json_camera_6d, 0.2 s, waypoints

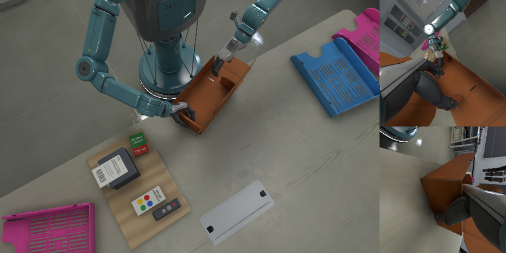R -8 -14 1033, 44 70 56, 61 -69 39, 8, tips 15 34 124, 21 57 125, 4 57 125. L 135 -247 1000, -5 39 92, 68 -66 31, 76, tips 15 -1 125, 21 -92 126, 4 -92 125. Base. Camera 1744, 0 -33 -94
{"right": {"position": [-0.008, -0.014, 1.033], "rotation": [-0.660, -0.167, 0.733, 0.607, -0.693, 0.389], "gripper": 0.008, "thumb": [0.015, 0.034, 0.124], "index": [0.021, 0.057, 0.125], "middle": [0.004, 0.057, 0.125]}, "left": {"position": [0.135, -0.247, 1.000], "rotation": [-0.729, -0.645, 0.229, 0.682, -0.660, 0.314], "gripper": 0.076, "thumb": [0.015, -0.001, 0.125], "index": [0.021, -0.092, 0.126], "middle": [0.004, -0.092, 0.125]}, "base": [0.000, 0.000, 0.000]}

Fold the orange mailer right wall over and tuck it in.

{"right": {"position": [-0.013, -0.030, 1.040], "rotation": [-0.626, -0.208, 0.751, 0.667, -0.642, 0.378], "gripper": 0.000, "thumb": [0.017, 0.052, 0.118], "index": [0.020, 0.049, 0.121], "middle": [0.004, 0.050, 0.123]}, "left": {"position": [0.165, -0.286, 1.013], "rotation": [-0.647, -0.720, 0.250, 0.759, -0.581, 0.293], "gripper": 0.076, "thumb": [0.015, -0.001, 0.125], "index": [0.021, -0.093, 0.125], "middle": [0.004, -0.093, 0.125]}, "base": [0.000, 0.000, 0.000]}
